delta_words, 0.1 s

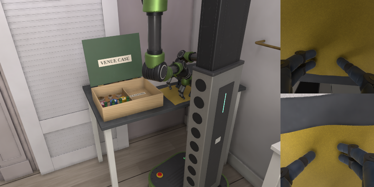R 229 698 1421, 0 100 0, 91 0 41, 42, tips 0 -31 145, 12 27 146, -12 28 146. L 294 698 1275, 0 100 0, 91 0 41, 38, tips 0 27 146, 12 -29 147, -12 -29 147. Base. Camera 715, -2 46 89, 100 4 0

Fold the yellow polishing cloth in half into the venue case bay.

R down 2 tipaway 0 close 3t500500500i500495500m500495500 L down 3 tipaway 0 close 16t500495500i500501500m500501500 B500500500
